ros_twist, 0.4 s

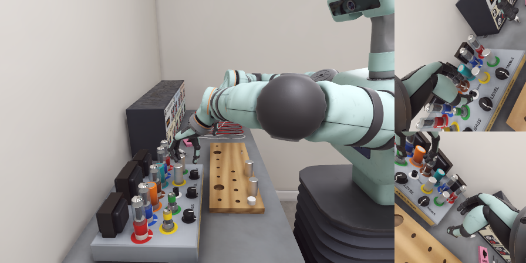R 491 -189 182, 0 1 -100, 100 3 0, 42, tips 13 12 105, 18 67 105, 4 67 105. L 548 -11 169, 1 0 -100, -94 35 -1, 41, tips 13 -13 104, 18 -66 105, 3 -68 106. Base. Camera 477 640 494, 5 -94 -35, -100 -4 -3

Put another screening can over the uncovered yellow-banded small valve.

right_twist: {linear: {x: 0.001, y: 0.001, z: 0.000}, angular: {x: 0.00, y: 0.00, z: 0.00}}
right_gripper: {position: 0.043}
right_thumb: {thumb_x: 0.000, thumb_y: 0.000, thumb_z: 0.000}
right_index: {index_x: 0.000, index_y: 0.000, index_z: 0.000}
right_middle: {middle_x: 0.000, middle_y: 0.000, middle_z: 0.000}
left_twist: {linear: {x: -0.097, y: 0.172, z: 0.023}, angular: {x: 0.00, y: 0.01, z: 0.61}}
left_gripper: {position: 0.042}
left_thumb: {thumb_x: 0.000, thumb_y: 0.000, thumb_z: 0.000}
left_index: {index_x: 0.000, index_y: 0.000, index_z: 0.000}
left_middle: {middle_x: 0.000, middle_y: 0.000, middle_z: 0.000}
cmd_vel: {linear: {x: 0.000, y: 0.000}, angular: {z: 0.000}}
